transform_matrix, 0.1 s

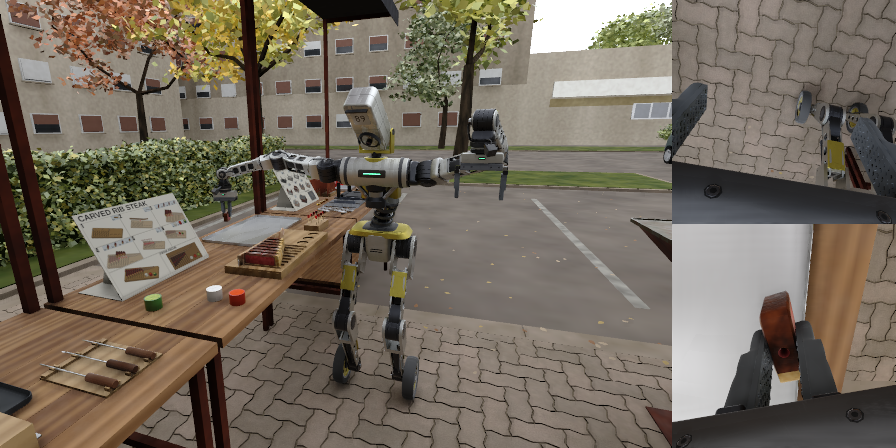R 88 -770 93, 0 0 -100, 30 -95 0, 19. L 464 419 323, 0 0 -100, 0 -100 0, 110. Base. Camera 1593 404 518, -90 -35 -26, -35 94 -1
right matrix: 0.954 0.299 0.003 0.088 0.299 -0.954 0.001 -0.770 0.003 0.000 -1.000 0.093; gripper: 0.019
left matrix: 1.000 0.002 0.000 0.464 0.002 -1.000 0.000 0.419 0.000 0.000 -1.000 0.323; gripper: 0.110
base: 0.000 0.000 0.000

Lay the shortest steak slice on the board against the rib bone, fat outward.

right matrix: 0.980 0.197 -0.006 0.099 0.197 -0.980 0.003 -0.747 -0.005 -0.004 -1.000 0.136; gripper: 0.016
left matrix: 1.000 0.002 0.000 0.464 0.002 -1.000 0.000 0.419 0.000 0.000 -1.000 0.322
